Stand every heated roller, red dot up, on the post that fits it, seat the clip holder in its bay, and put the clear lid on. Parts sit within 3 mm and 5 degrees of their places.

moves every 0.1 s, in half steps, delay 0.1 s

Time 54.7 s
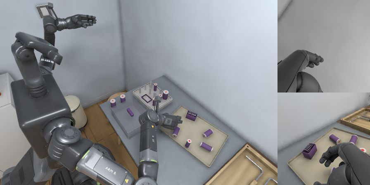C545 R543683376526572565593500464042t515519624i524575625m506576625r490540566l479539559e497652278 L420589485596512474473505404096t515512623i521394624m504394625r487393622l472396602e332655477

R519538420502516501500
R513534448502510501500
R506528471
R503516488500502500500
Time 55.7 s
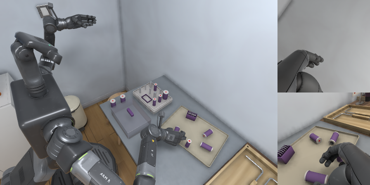C545 R547692361532571563589500454042t515519624i524575625m506576625r490540566l479539559e491648266 L420589485596512474473505404096t515512623i521394624m504394625r487393622l472396602e332655477

R500518500500502500500
R500530500
R498538499t500503500i500497500m500498500
R498534499i500499500m500499500
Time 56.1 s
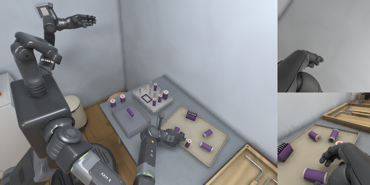C545 R547696361533571563589500454042t515519624i524575625m506576625r490540566l479539559e491650267 L420589485596512474473505404096t515512623i521394624m504394625r487393622l472396602e332655477

R498526499t500508499i499497499m500497499r500500498l500501498
R501514498t500500501i499500500m500500501r500500501l500501500
Rt500503500i500498500m500498500r501500500
Rt500497501i501500501r500500501l500500501
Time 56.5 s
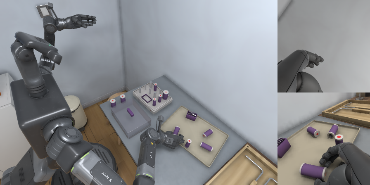C545 R547701361533571563589500454035t515523624i523573625m506573625r490540565l479539559e491652268 L420589485596512474473505404096t515512623i521394624m504394625r487393622l472396602e332655477

Rt500503500i500499500m500499500
Rt500508499i500497500m500496500r500500498l500500498
Rt501512498i499495499m500495499r500500497l501500497
Rt501511498i500494499m499494499r500500497
Rt500506499r500500497l501501498
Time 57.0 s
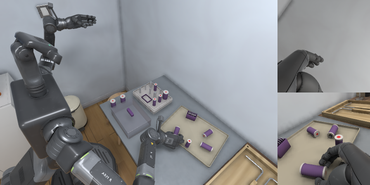C545 R547701361533571563589500454026t515529624i523570625m507570625r490540564l479539558e491652268 L420589485596512474473505404096t515512623i521394624m504394625r487393622l472396602e332655477

Rt500503499r500500497l501500498
Rt500504499m500495499l500500498
Rt500506498r500500497l500500498
Rt500508498i499497500l500500498
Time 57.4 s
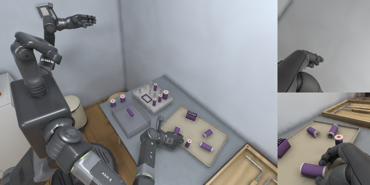C545 R547701361533571563589500454024t515529624i524568625m506569625r490540561l479540555e491652268 L420589485596512474473505404096t515512623i521394624m504394625r487393622l472396602e332655477

Rt500504499i500498500m500498500r500501497l500501498
Rt500505499m500497500l500501498
Rt500506498i500497499m500496499
R499492502t500508498i499496499r499501499l500501499
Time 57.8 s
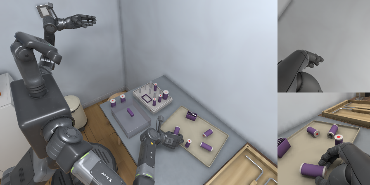C545 R547701361533571563589500454024t515530624i524568625m507569625r490541557l479541552e491652268 L420589485596512474473505404096t515512623i521394624m504394625r487393622l472396602e332655477

R499478504498500499500t500509498i499495499m499494498l500501499
R498454516492494498500t500505499i499497500m499496499
R494434534486486498500r500502499
R491418562474478497500e533486543
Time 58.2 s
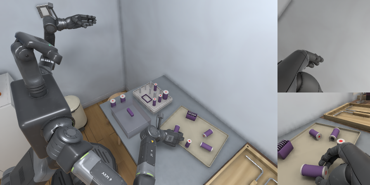C545 R547695363532573561590498456023t515529624i523568625m506569625r490542557l478542551e492651268 L420589485596512474473505404096t515512623i521394624m504394625r487393622l472396602e332655477

R486412585462470495500
R481416603452462493500
R479424610446458491500
R479434610443458488500e549472628
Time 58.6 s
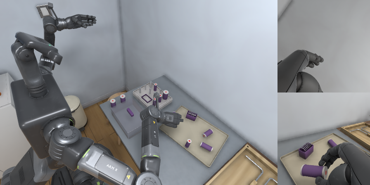C545 R543680379523586545597486478024t515529624i523568625m506569625r490543556l478542551e500649281 L420589485596512474473505404096t515512623i521394624m504394625r487393622l472396602e332655477

R479442609443458488500
R479450604444460486500
R477456602444460484500
R476462599443458482500t500508498i500497499m500495499
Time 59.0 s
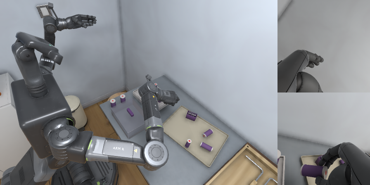C545 R539670400522596515596476514024t515529624i523568625m506569625r490543556l478542551e508643307 L420589485596512474473504404096t515512623i521394624m504394625r487393622l472396602e332655477

R477470595445460482500t500506499m500496499e493448619
R477476595445460482500t500507499
R478480591445460480500t500509498i500496499m500495498
R479490588445460480500t501510497
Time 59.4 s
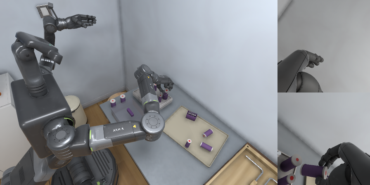C545 R535664419534593485584477549023t515529624i523567625m506568625r490543556l478542551e507633332 L420589485596512474473504404096t515512623i521394624m504394625r487393622l472396602e332655477

R478496585448462479500
R480508576452464480500t501510497i499495499m500494498
R482518563457468482500
R487528544470476487500
